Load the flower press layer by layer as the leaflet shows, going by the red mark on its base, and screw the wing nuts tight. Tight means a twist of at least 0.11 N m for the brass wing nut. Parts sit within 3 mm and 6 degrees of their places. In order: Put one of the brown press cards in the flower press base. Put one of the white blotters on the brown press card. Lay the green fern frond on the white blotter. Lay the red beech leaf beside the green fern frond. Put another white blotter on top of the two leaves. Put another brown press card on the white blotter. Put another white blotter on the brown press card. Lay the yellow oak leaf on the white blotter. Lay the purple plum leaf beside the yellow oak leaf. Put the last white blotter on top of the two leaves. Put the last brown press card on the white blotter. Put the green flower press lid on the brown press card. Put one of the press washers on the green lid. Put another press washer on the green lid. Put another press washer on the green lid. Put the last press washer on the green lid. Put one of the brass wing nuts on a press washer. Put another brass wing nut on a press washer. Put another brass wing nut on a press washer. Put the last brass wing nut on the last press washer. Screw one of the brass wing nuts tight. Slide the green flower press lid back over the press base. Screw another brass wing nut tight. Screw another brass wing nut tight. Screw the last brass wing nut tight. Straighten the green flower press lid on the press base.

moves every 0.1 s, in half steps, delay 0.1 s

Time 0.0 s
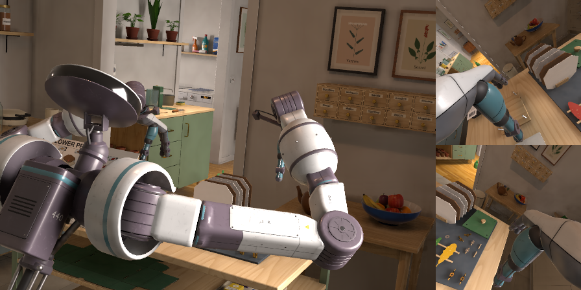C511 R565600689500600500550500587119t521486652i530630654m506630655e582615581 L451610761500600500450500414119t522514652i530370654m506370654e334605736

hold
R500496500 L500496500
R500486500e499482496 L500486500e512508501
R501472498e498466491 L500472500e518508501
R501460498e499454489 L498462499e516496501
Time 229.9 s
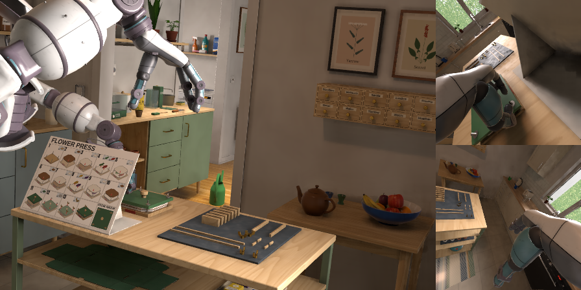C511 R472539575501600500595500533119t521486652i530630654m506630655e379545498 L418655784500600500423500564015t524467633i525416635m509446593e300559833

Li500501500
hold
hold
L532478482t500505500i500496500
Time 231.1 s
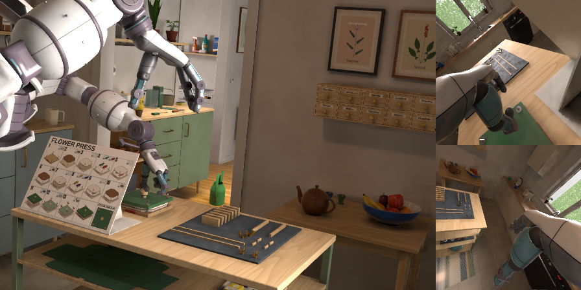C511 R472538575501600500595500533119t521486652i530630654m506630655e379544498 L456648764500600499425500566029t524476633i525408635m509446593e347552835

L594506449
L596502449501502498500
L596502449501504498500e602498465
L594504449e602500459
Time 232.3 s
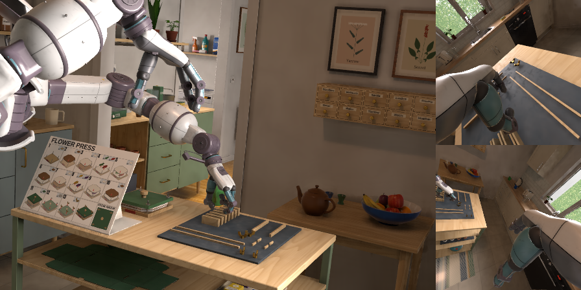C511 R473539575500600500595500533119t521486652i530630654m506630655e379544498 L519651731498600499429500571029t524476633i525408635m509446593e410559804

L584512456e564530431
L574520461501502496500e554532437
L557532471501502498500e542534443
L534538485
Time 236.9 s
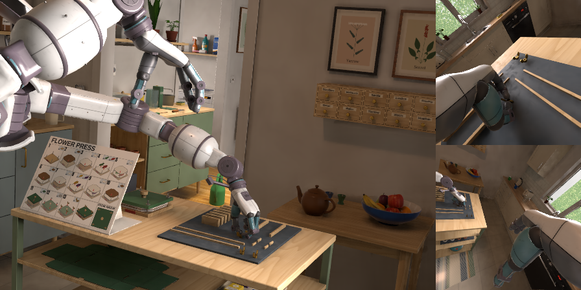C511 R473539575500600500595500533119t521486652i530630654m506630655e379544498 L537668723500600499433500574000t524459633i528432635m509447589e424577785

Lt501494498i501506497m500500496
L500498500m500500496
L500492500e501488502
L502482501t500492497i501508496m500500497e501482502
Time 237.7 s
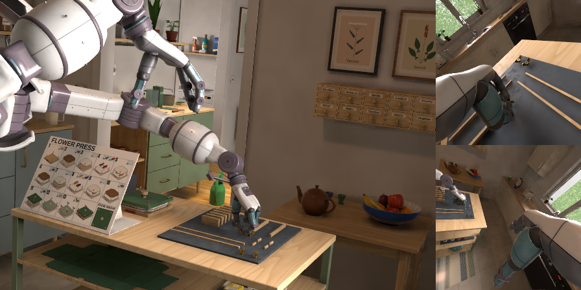C511 R472539575500600500595500533119t521486652i530630654m506630655e379545498 L537663723500600499433500574000t524459634i527432636m509445581e424573787

hold
hold
L472492531500504500500
L442482562500508500500
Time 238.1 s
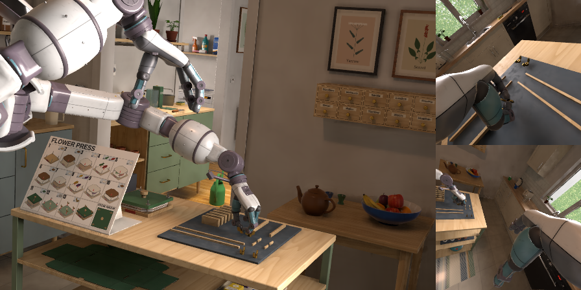C511 R473539574500600500595500533119t521486652i530630654m506630655e379545498 L535663725500600500434500575000t524459634i527432636m509444579e422573789

L429478577500510500500e436484577
L428478575498512499500t501492497i502508496e435484571
L430478573498512501500e435488566
L430480573499512502500e431494563
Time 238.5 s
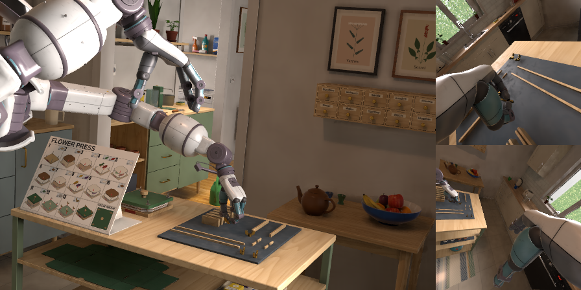C511 R472538575501600500595499533119t521486652i530630654m506630655e379544498 L521659739501600500439501579000t524459634i528432636m509444579e408569805

L430480573499512502500e431492559
L430480573499510502500
L430480573499510502500
L430478575499510502500
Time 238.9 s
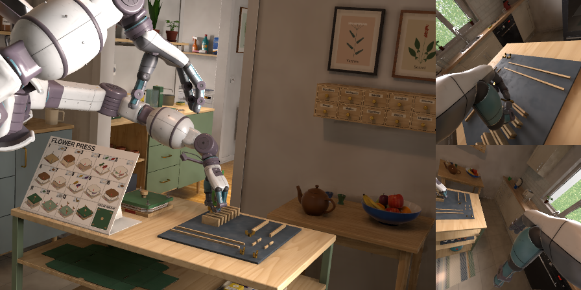C511 R473539575500600500595500533119t521486652i530630654m506630655e379544498 L506654754501600500445501584000t524459634i528432636m509444579e392568817

L430478575499512502500e431488542
L430480573499512504500e432486538
L430480573499510504500e431490536
L430480573499510502500e430492532
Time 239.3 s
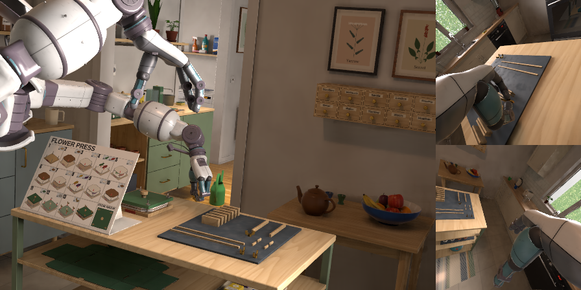C511 R473539575500600500595500533119t521486652i530630654m506630655e379545498 L489650772501600499453501588000t524459634i528432636m509444579e376566826

L430478573499512502500e431490528
L430480573499512502500e433490524
L433488572501510502500e437494521
L439488565499508502500e442494519
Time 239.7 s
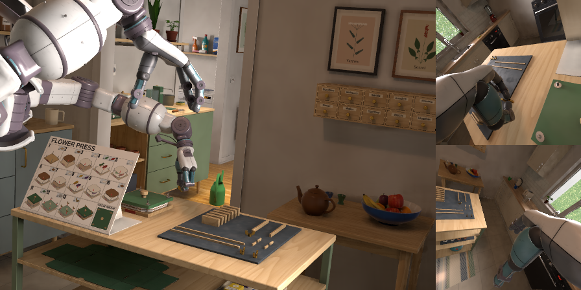C511 R472539575501600500595500533119t521486652i530630654m506630655e379544498 L475646786501600499460501591000t524459634i528432636m509444579e361564832

L446504555499508502500
L458516544499508502500
L478530525
L493540510
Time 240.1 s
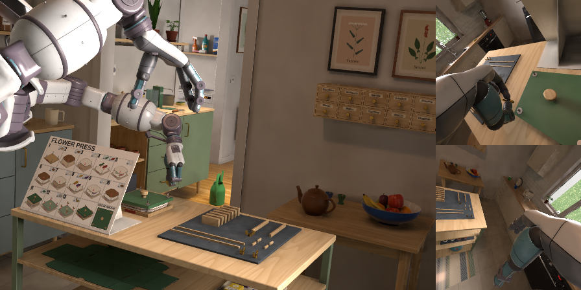C511 R472539575501600500595499533119t521486652i530630654m506630655e379545498 L465648797501600499465501594000t524459634i528432636m509444579e353565833

L500528500
L500510500
L500500500
hold
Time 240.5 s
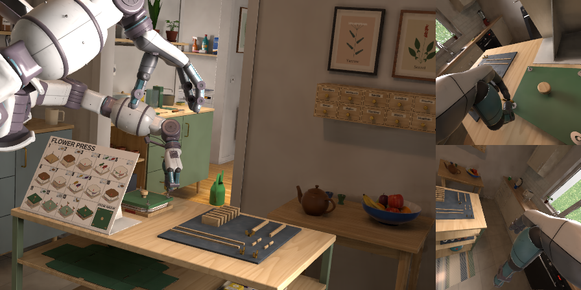C511 R473539575500600500595500533119t521486652i530630654m506630655e379545498 L465652797500600499465501594000t524459634i528432636m509444579e353567833

hold
hold
hold
L500504500
L500508500
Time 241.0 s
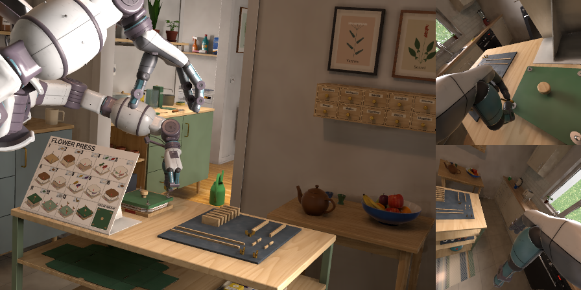C511 R473539575500600500595500533119t521486652i530630654m506630655e379545498 L465653797500600499465501594000t524459634i528432636m509444579e353567833

L502510501
L501508502
L500508500
L500508500
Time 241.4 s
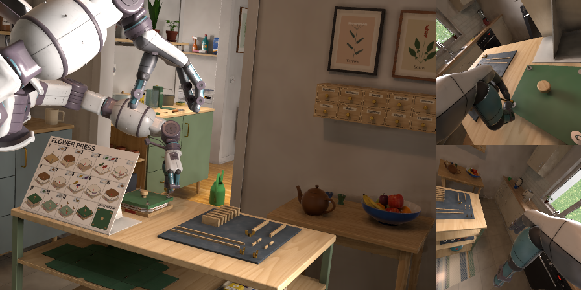C511 R473539575500600500595500533119t521486652i530630654m506630655e379545498 L465654797500600499465501594000t524459634i528432636m509444579e354568833

hold
hold
hold
L500506500
L500512500
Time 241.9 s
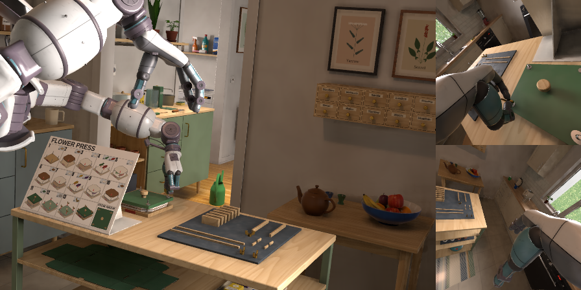C511 R473539575501600500595500533119t521486652i530630654m506630655e379545498 L465655797500600499465501594000t524459634i528432636m509444579e354568833

hold
L500502500
hold
hold
Lt500496499i500504498
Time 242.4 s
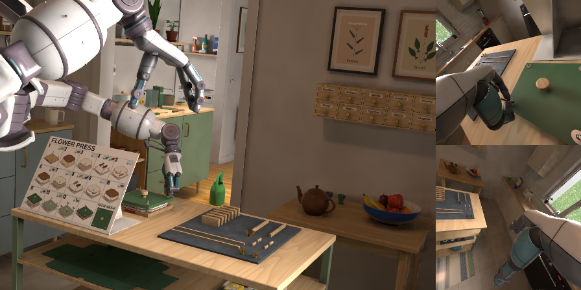C511 R473539575501600500595500533119t521486652i530630654m506630655e379545498 L465657797500600499465501594000t524459634i528432636m509444579e354569833

Lt501500500i500501500
Lt500501500i500499500
hold
Lt500502500i500498500
Lt500502500i500497500m500500501
Lt500504499i499492499m500501507
Lt500507500i498490499m500502509
Li498490499m500502509
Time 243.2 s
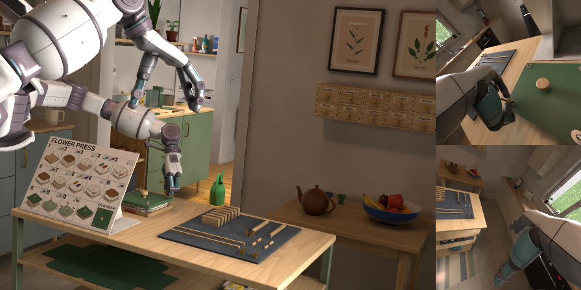C511 R473539575500600500595500533119t521486652i530630654m506630655e379545498 L465657797500600499465501594008t524463633i527424635m509446585e354569833

Lt500504500m500500507
Lt500500499m500499505
hold
L500486500t500498500e502488501
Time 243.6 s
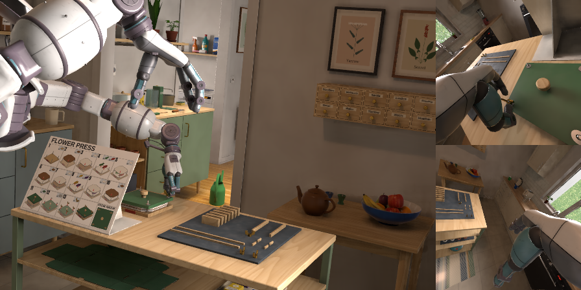C511 R473539575500600500595500533119t521486652i530630654m506630655e379545498 L465657797500600499465501594014t524466633i526418635m509446592e354569833

L500462500e497478503
L500458500m500500501
L498480499
hold
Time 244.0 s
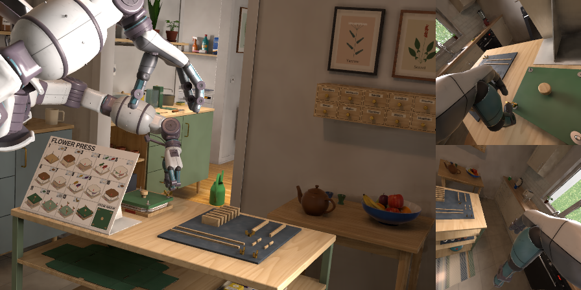C511 R472539575500600500595500533119t521486652i530630654m506630655e379545498 L465650797500600499465501594013t524465633i526418635m509446593e353566833

hold
hold
hold
L536496484500486500500t500502500i500498500
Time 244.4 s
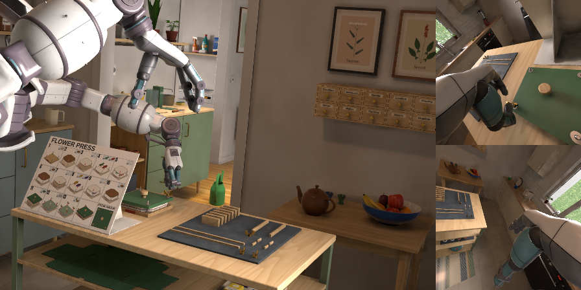C511 R473539575500600500595500533119t521486652i530630654m506630655e379545498 L465650797500600499465501594013t524465633i526418635m509446593e353566833

L574494468502472501500t500506500i499494500
L593494461502466501500t500509500i499491500
L593496459501466498500t500509501i499491500e561492483
L592494458501466498500t500506500e560486480
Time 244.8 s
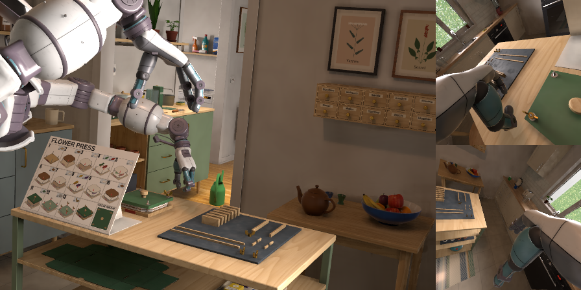C511 R473539575500600500595500533119t521486652i530630654m506630655e379545498 L485649789499600499442500581027t524474634i525409635m509446593e365565830

L589492459501466498500e559486478
L586490456501464498500e559484476
L583496453501464498500e560482474
L582494447501466496500e563476471
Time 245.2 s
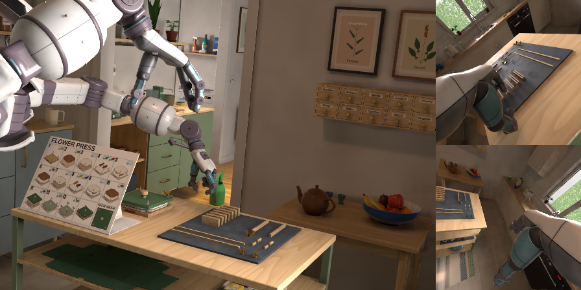C511 R472539575501600500595500533119t521486652i530630654m506630655e379545498 L503648780499600499423500563029t524476633i525407635m509446593e380562825

L580494442501466496500
L575492437501464498500
L568492430502464499500
L564492425503466497500e571454450
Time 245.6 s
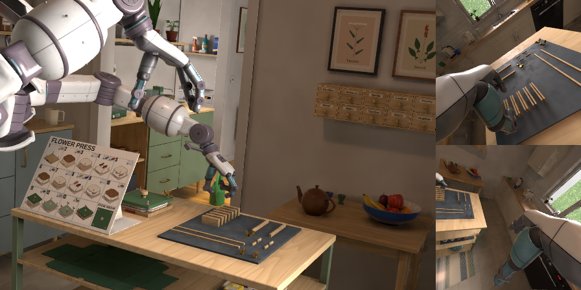C511 R473539575500600500595500533119t521486652i530630654m506630655e379545498 L518647768499600499410499544029t524476633i525407635m509446593e395556817

L561492420501466496500e573454444
L558492417501466498500e570460439
L552496415501466498500e569472437
L551498417501464496500
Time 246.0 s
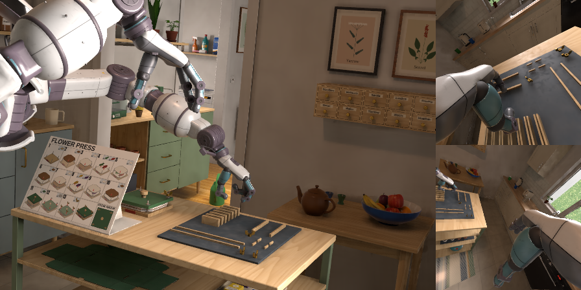C511 R473539575500600500595500533119t521486652i530630654m506630655e379544498 L530645751499600499402499520029t524476633i525407635m509446593e410548804

L548508416502464499500
L545518419502466499500e565510429
L540530426501468498500e558518430
L531546444501470498500
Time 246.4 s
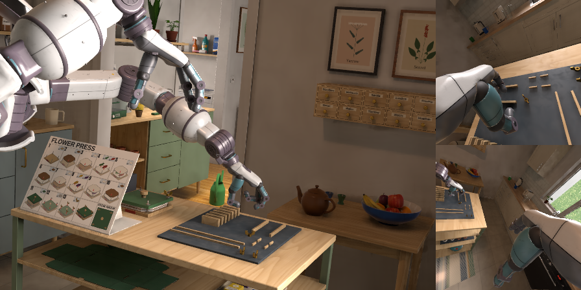C511 R473539575500600500595500533119t521486652i530630654m506630655e379545498 L541650733499600499400499492029t524476633i525407635m509446593e424550789

L521552464502474499500
L508556486502484499500
L501548496
L499528502e504514495
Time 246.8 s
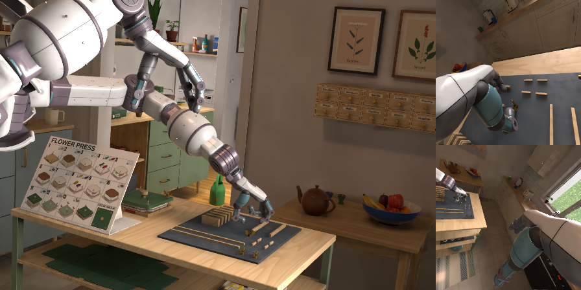C511 R473539575500600500595500533119t521486652i530630654m506630655e379544498 L543660730499600499402499482029t524476633i525407635m509446593e428558783

L498510499e503500497
hold
hold
hold
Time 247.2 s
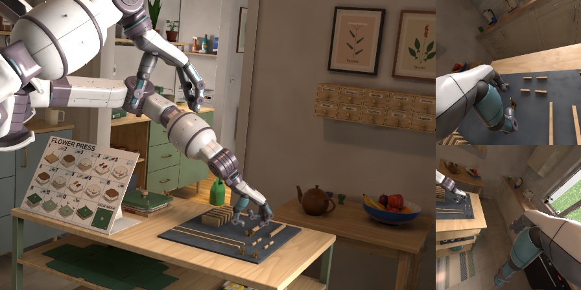C511 R472539575501600500595500533119t521486652i530630654m506630655e379545498 L543661730500600500402500482029t524476633i525407635m509446593e429558782

L500502500
hold
hold
hold
L500518500
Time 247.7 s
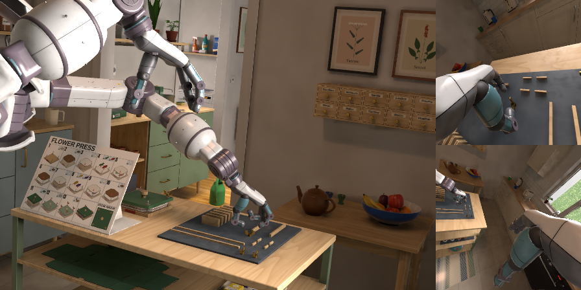C511 R473539575500600500595500533119t521486652i530630654m506630655e379545498 L543661730500600500402500482029t524476633i525407635m509446593e429558782

L500534500
L500540500
L502528501
L500514500
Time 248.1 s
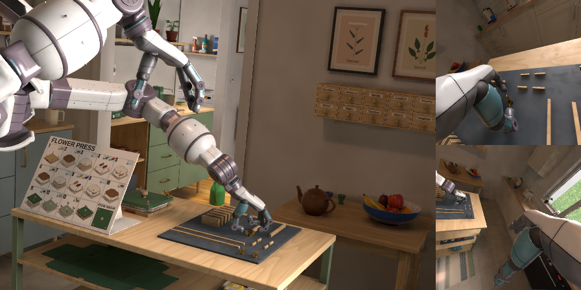C511 R473539575500600500595500533119t521486652i530630654m506630655e379545498 L543668730500600500402499482029t524476633i525407635m509446593e429563781

hold
hold
hold
Lt500499500i500502500
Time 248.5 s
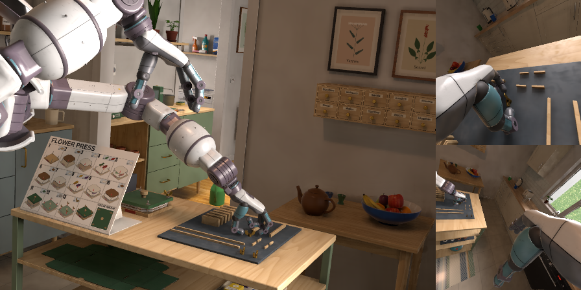C511 R472539575501600500595500533119t521486652i530630654m506630655e379545498 L543669730500600500402500482029t524476633i525407635m509446593e429563781

Lt500496500i500505500
hold
Lt500495500i500505500
Lt500496500i501505500
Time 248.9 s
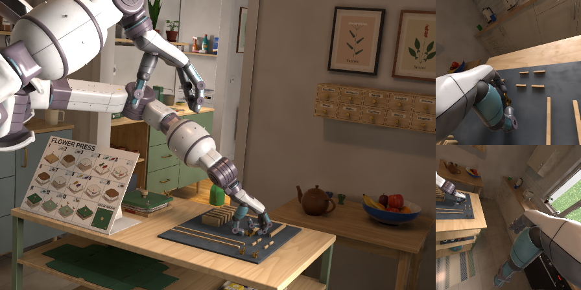C511 R473539575500600500595500533119t521486652i530630654m506630655e379545498 L543669730500600500402500482022t524471633i525413635m509446593e429563781

Li501505500
Lt500498500i501505500
Lt500502500i500501500
Lt500499499i500503499m500500498
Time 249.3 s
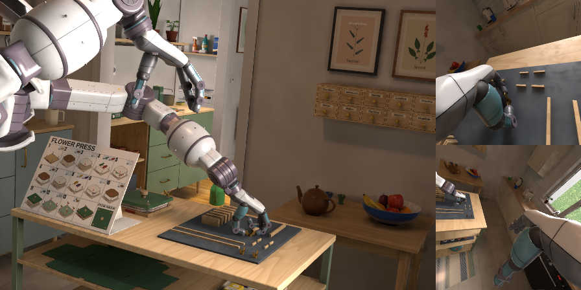C511 R473539575500600500595500533119t521486652i530630654m506630655e379545498 L543669730500600500402500482019t524470634i526416636m509446593e429563781

Lt501495498i501504498m500501496
Lt501494498i501505498
Lt501493498i501507498m500500496
Lm500500496
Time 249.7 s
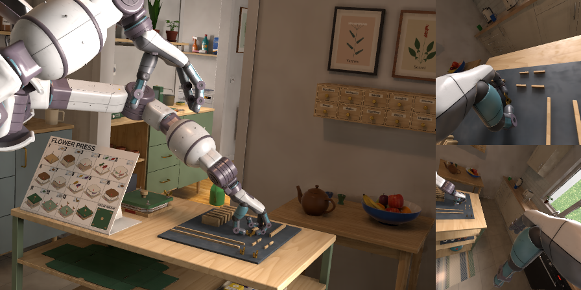C511 R473539575500600500595500533119t521486652i530630654m506630655e379545498 L543669730500600500402500482017t525469633i526417635m509446588e429563781

Lm500500496
Lm500500496
Li501508497m500500496
L500492500
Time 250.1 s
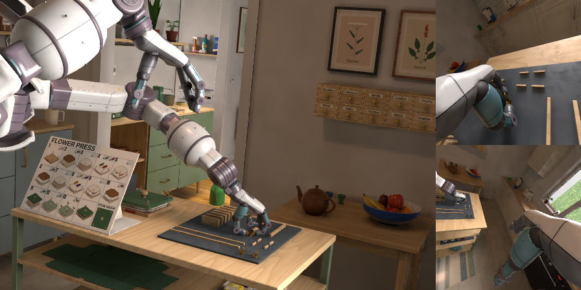C511 R473539575500600500595500533119t521486652i530630654m506630655e379545498 L543669730500600500402500482016t525468633i526417635m509446583e429563781

L498480501500502500500m500500496e496482505
L486458511500506500500e487464523
L472442523500510500500e472454544
L450448542500514500500m500499498e454454566
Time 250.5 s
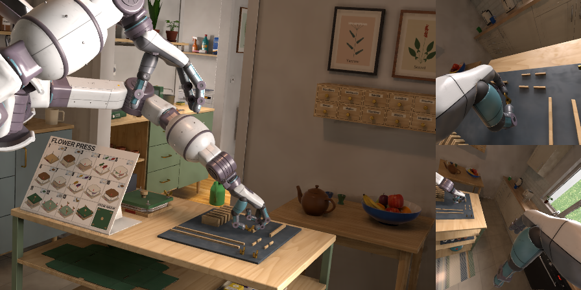C511 R473539575500600500595500533119t521486652i530630654m506630655e379545498 L538659733500600500401500488016t525468633i526417635m509446580e426557786

L431460559500516500500e437458579
L420474568498518501500e427466585
L418480567498520501500e422472581
L418486567499520502500e420474574
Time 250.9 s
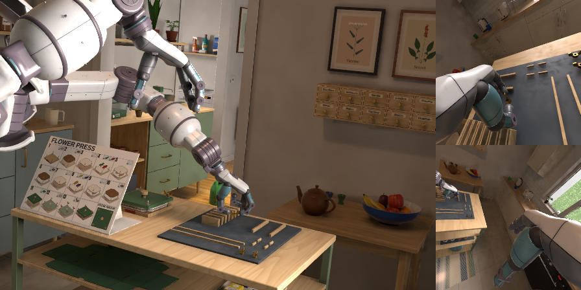C511 R472539575500600500595500533119t521486652i530630654m506630655e379544498 L523654745501600500400501500017t525468633i526417635m509445579e411549803

L418486567499518502500e420474568
L415490569499518504500e416476565
L415490569499520504500
L417488569499520502500e403500561
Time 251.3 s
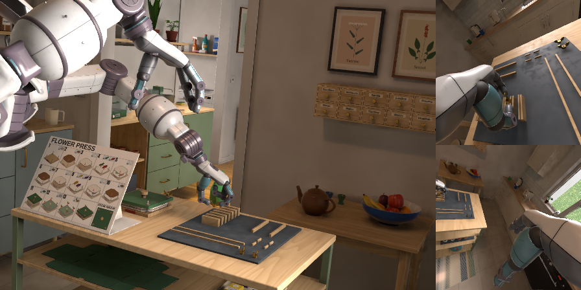C511 R473539575500600500595500533119t521486652i530630654m506630655e379545498 L505651759501600500401501514017t525468633i526417635m509445579e392545817

L417488569499518502500e400506558
L415492569499518502500e399508552
L415492569499520502500e397512547
L417488569499520502500
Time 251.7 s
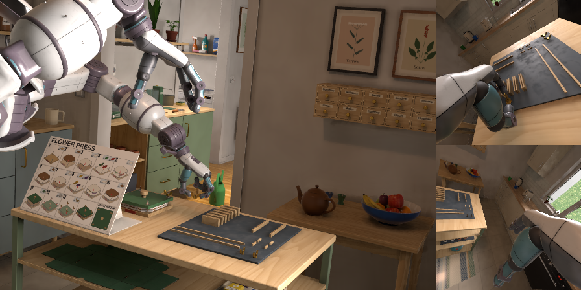C511 R473539575501600500595499533119t521486652i530630654m506630655e379545498 L487649773501600500404501528017t525468633i526417635m509445579e369547829

L415488569499518504500
L416490567499518504500
L416490567499520502500
L417490569499520502500e397512518
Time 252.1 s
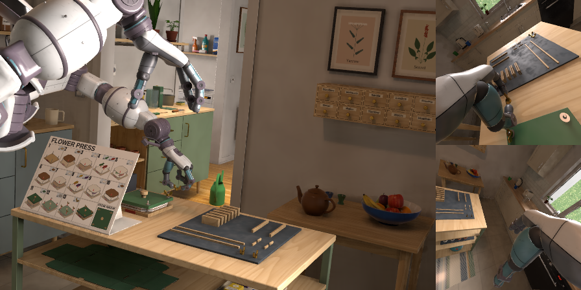C511 R473539575500600500595500533119t521486652i530630654m506630655e379545498 L466646789501600500410501543017t525468633i526417635m509445579e347549835

L417490569499520502500e403514511
L415492569499520504500e404516507
L415496569499518504500e412518503
L420498566499518502500
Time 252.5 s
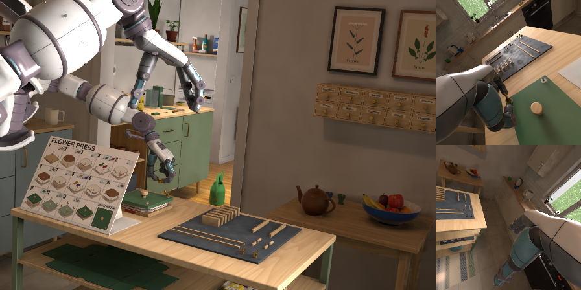C511 R473539575500600500595500533119t521486652i530630654m506630655e379545498 L450644802500600500415500553017t525468633i526417635m509445579e325552836

L426500562499516502500
L434510554499514504500
L448520543499512502500
L469534526499508502500
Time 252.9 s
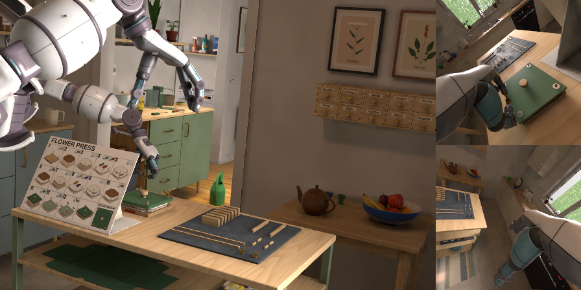C511 R472539575501600500595499533119t521486652i530630654m506630655e379545498 L436646813501600500422501562017t525468633i526417635m509445579e312556835

L488542511499504502500
L499528502t499495499m500499500
hold
L500500500
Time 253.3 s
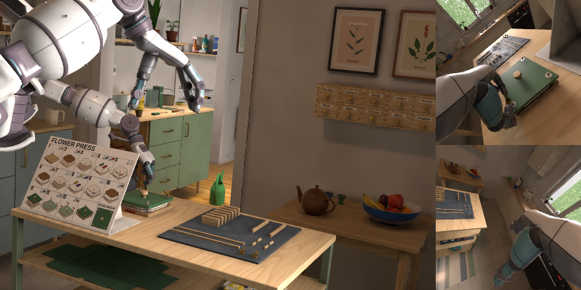C511 R473539575500600500595500533119t521486652i530630654m506630655e379545498 L435652814500600499423500564017t524468633i526417635m509444579e313557835

hold
hold
hold
hold
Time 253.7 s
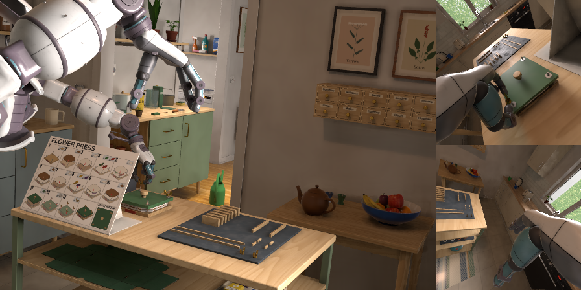C511 R472539575501600500595500533119t521486652i530630654m506630655e379545498 L434652814500600499423500564017t524468634i526417635m509444579e313557835

L500504500
L500510500
L498512499
L498512501
